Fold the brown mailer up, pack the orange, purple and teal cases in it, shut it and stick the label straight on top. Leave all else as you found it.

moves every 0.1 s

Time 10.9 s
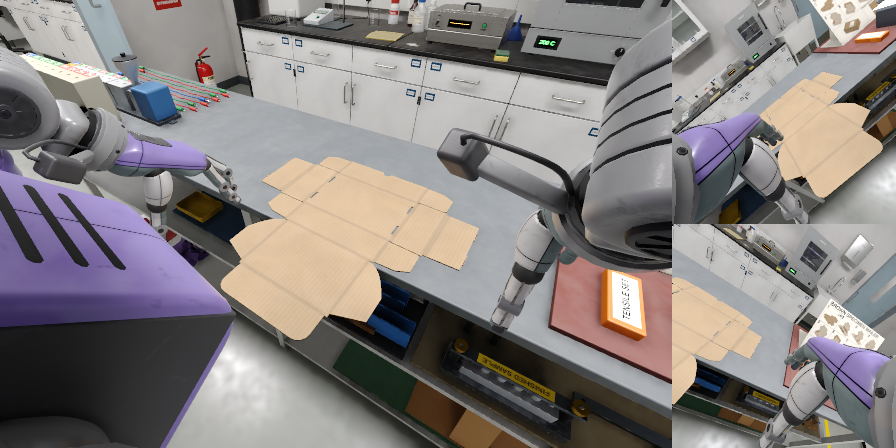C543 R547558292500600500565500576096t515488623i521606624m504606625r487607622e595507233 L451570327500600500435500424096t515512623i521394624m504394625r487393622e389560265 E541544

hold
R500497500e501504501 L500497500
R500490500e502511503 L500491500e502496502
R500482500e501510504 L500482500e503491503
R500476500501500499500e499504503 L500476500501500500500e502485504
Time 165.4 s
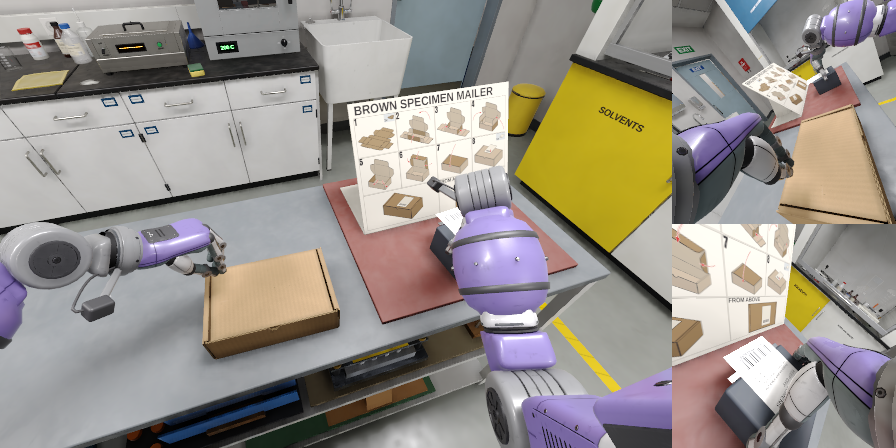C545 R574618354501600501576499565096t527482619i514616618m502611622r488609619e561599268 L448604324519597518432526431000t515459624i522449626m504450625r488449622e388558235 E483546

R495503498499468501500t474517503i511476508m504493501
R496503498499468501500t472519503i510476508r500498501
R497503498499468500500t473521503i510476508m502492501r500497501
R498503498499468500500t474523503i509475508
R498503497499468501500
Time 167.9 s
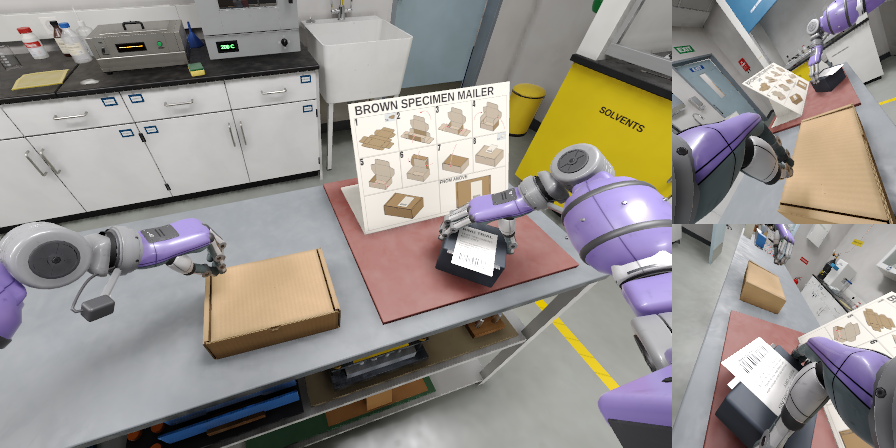C545 R574618351499600500403499524096t520479619i517617618m504612622r487609620e596576277 L448604324519597518432526431000t515459624i522449626m504450625r488449622e388558235 E483546

Rt496498498i502500499m501502498r501503499
Rt500498498i502500500m501502498r501503498
Rt497495495i503504496m500508494r500510493
Rt497489490i504510491m500514489r500515489
Rt496487487i504511488m500512491r499517487
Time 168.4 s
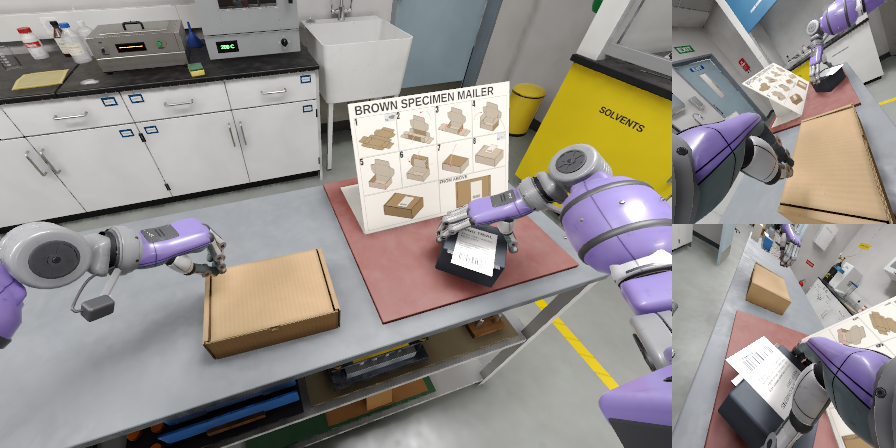C545 R574619351500600500402500520096t516471613i520622613m504620616r488619614e596576277 L448604324519597518432526431000t515459624i522449626m504450625r488449622e388558235 E483546

Rt499493493i501509492m500510493
Rt500498497i500503497m500505496
Rt501500500i499500501r500502498
R500493500
R500477500
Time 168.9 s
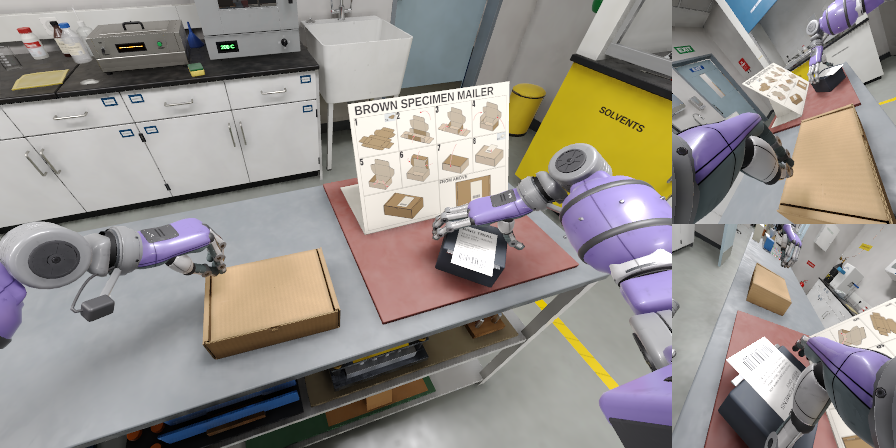C545 R574618351500600500402500519096t515464606i521630606m504630608r487630604e596576277 L448604324519597518432526431000t515459624i522449626m504450625r488449622e388558235 E483546

R500462500
R500456500
R500464500
R500480500
R500495500
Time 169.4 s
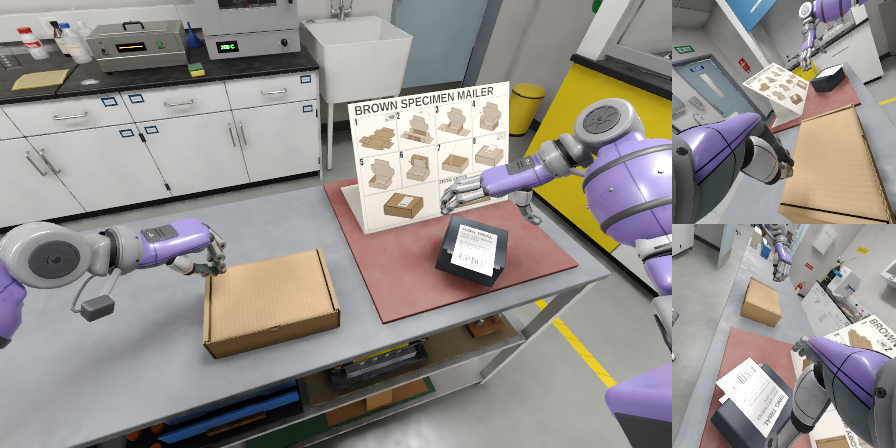C545 R574600351500600500402500519096t515464606i521630607m504630608r487631604e599570279 L448604324519597518432526431000t515459624i522449626m504450625r488449622e388558235 E483546

L500500500
hold
R500500500
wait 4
Li499503499
hold
hold
Lt500497499i500503499
hold
hold
hold
Rt500500501i500499501
Rt500503504i498495505m499486506r500495503
Rt503510510i496487512m499449505r499468511 Lt501496499
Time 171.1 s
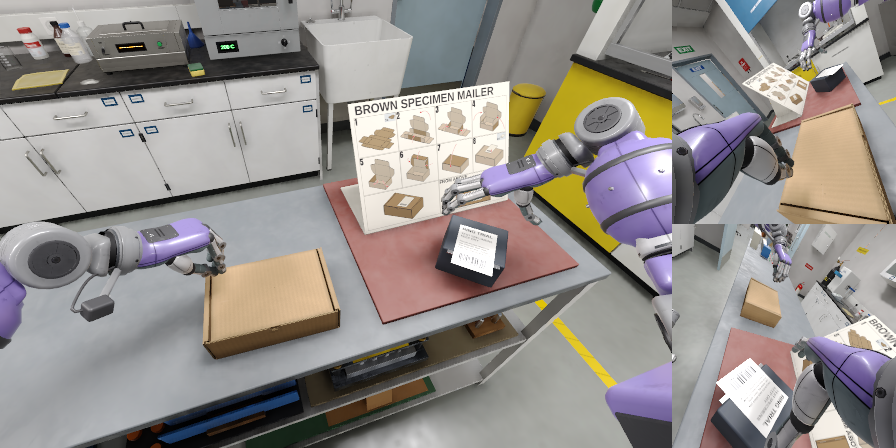C545 R574600351500600500402500519096t515465608i520628609m504623611r488628606e599570279 L448604324519597518432526431000t515459624i521449626m504450625r488449622e388558235 E483546

Rt500518514i495482514m501423483r500425496
Rt499519512i496480512m503431463r502419467 Lt501495499i499503499
Rt500515508m503463465r504444455
Rt500508503r503481467 Lt501496499
Rm500498493
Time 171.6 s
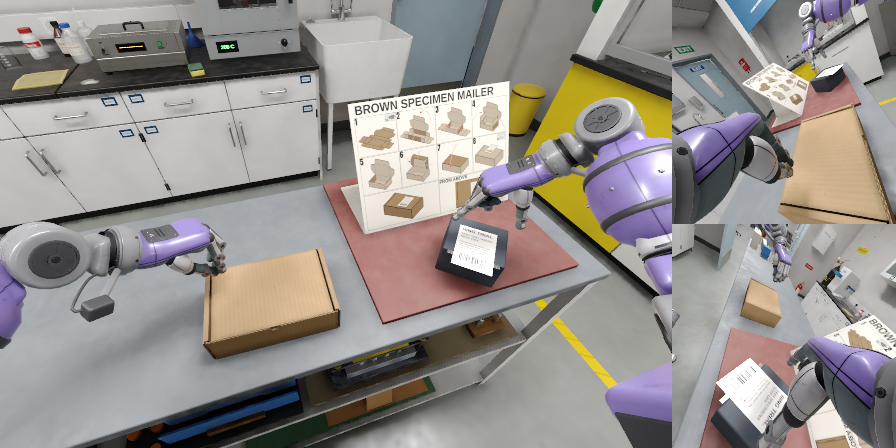C545 R574600351500600500402500519073t516487623i515606624m506545578r490541571e599570279 L448604324519597518432526431000t515459625i521448626m504450625r488449622e388558235 E483546

Rm500499496r500499494
Rr500500496 Lt500497499i500503499
hold
hold
hold
Lt501496499i500503499
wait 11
Re503496500
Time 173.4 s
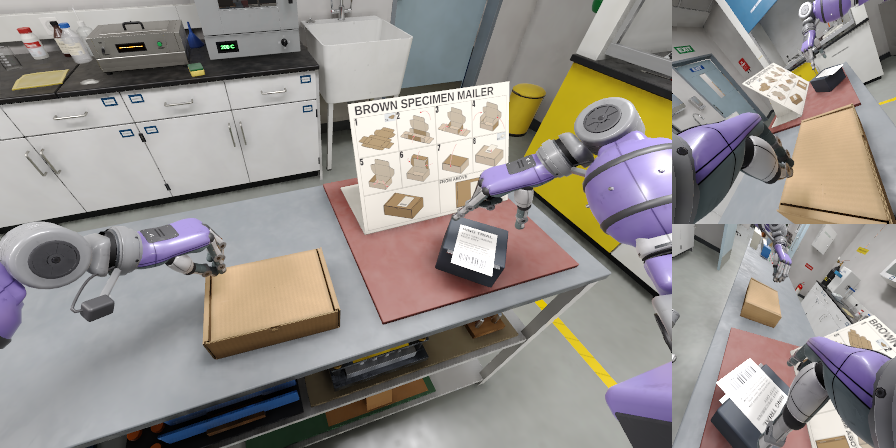C545 R574600351500600500402500519072t515488623i515606624m506544574r490541566e599570279 L448604324519597518432526431000t515459625i521449626m504450625r488449622e388558235 E483546

Re512487498
R500500500e518479496
Re519476497
Re517475498
Re515474499
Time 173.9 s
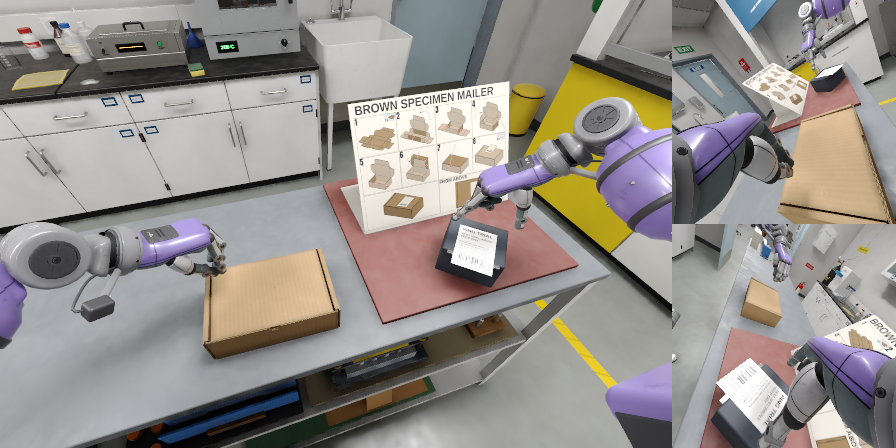C545 R574600351500600500402500519072t515488623i515606624m506544574r490541566e607560278 L448604324519597518432526431000t515459625i521449626m504450625r488449622e388558235 E483546

Re512475500
Re510476500
Re508478501
Re506480502
Re504483502
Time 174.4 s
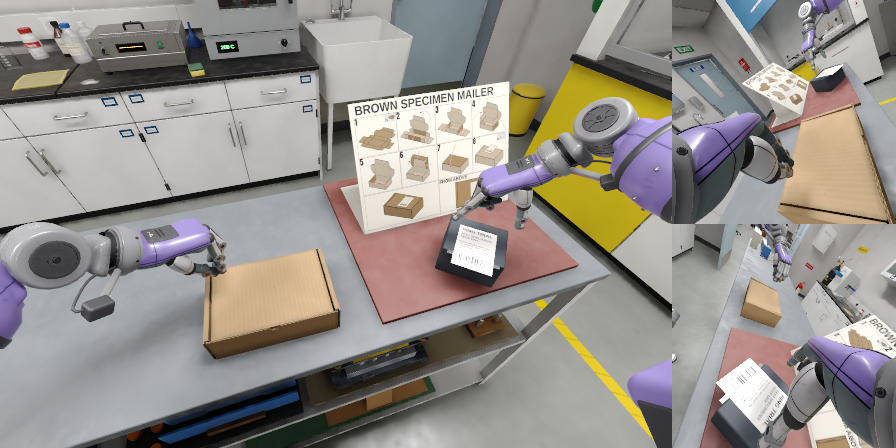C545 R574600351500600500402500519072t515488623i515606624m506544574r490541566e612548278 L448604324519597518432526431000t515459625i521449626m504450625r488449622e388558235 E483546

Re503484502
Re503485501
Re502487502
Re501488503
Re501488502
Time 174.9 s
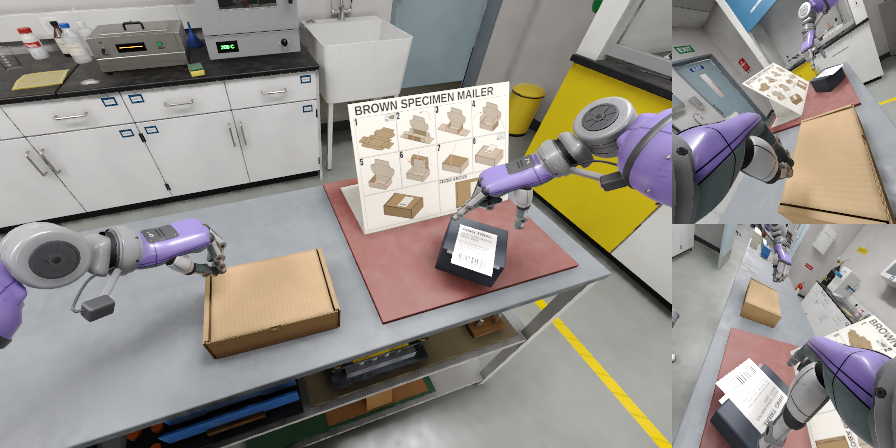C545 R574600351500600500402500519072t515488623i515606624m506544574r490541566e613540279 L448604324519597518432526431000t515459625i521449626m504450625r488449622e388558235 E483546

R500500500
Re500491502
hold
Re500490502
Re500490502
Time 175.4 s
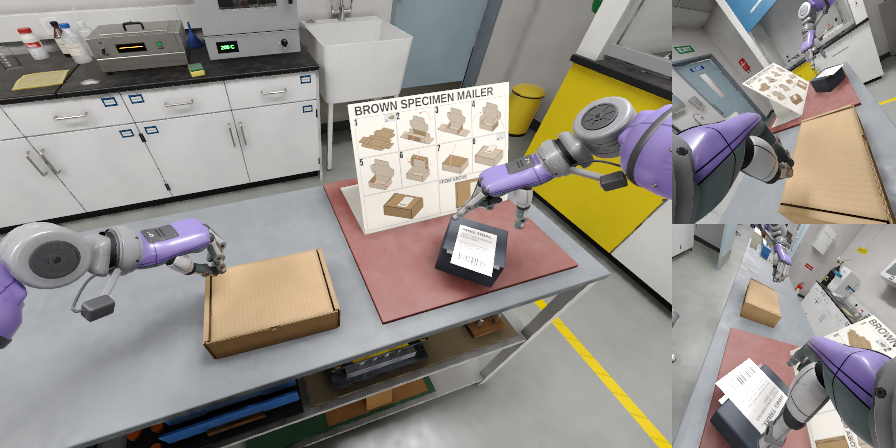C545 R574601351500600500402500519072t515488623i515606624m506544574r490541566e613536280 L448604324519597518432526431000t515459625i521449626m504450625r488449622e388558235 E483546

Re499490504
hold
Re499491503
R500501499500501500500t500508502i500498501
R498497494503509506500t500514502i500493502
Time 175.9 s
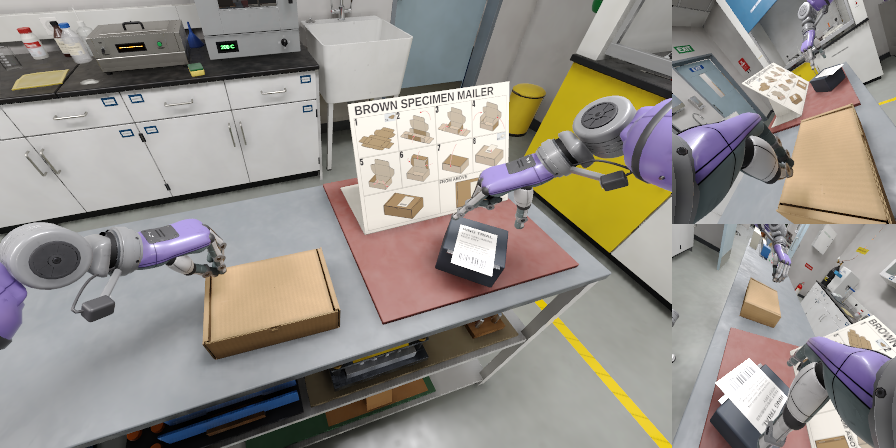C545 R574600351499600500402499520071t515489623i515605624m506544574r490541566e613531281 L448604324519597518432526431000t515459625i521449626m504450625r488449622e388558235 E483546

R496497485505519512500t500517501i500489501
R496496482506525515500t500513500i500488501
R496496483507526515500t500510500i500488500
R495499483509525514500t499511500i499488500e516500455 Le500500499
R493500481512525513500t500515500i500488500
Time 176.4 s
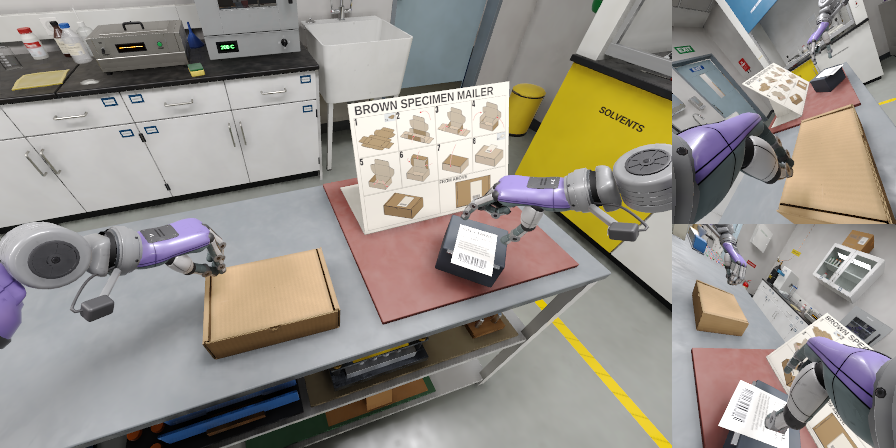C545 R571599343479596517422473556041t515510625i515587626m506544574r490541566e623530260 L448604324519597518432526431000t515459625i521449626m504450625r488449622e388558235 E483546

R492500480514525510500t500513500i500488500
R493503477515525508500t500510500i500488500
R490504476516525508500t500507500i500488500e500532452
R487504477515525508500t500505499i500492499m500500499r500500499e497531462
R489503480514522507500t500499500i500498500m500499500e499509488
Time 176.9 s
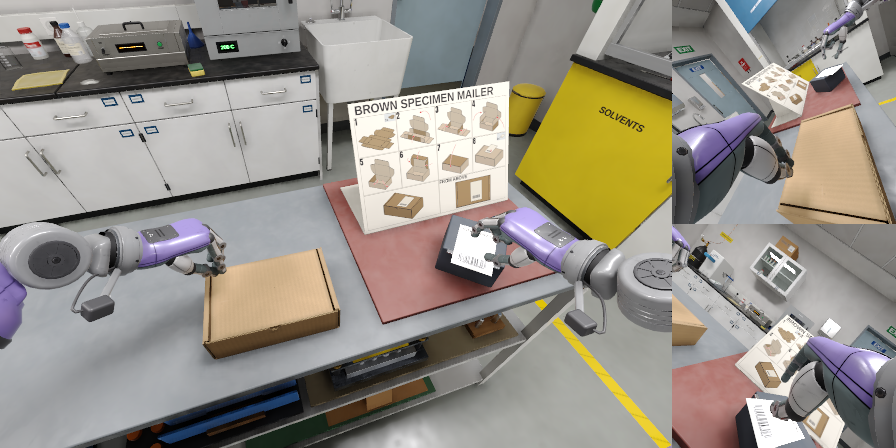C545 R566599333480583552459445573016t515525624i515570625m506544574r490541566e625541236 L448604324519597518432526431000t515459625i521449626m504450625r488449622e388558235 E483546

R492503484511518506500t500501500i500497500m500500501e502483525
R493503487510515506500t501514496i502484496m500500498r500500498e500475553
R492504488511516506500t500502500i500498500m500501500r500500501e492484571
R492506488511517505500
R492506488511518504500m500500501
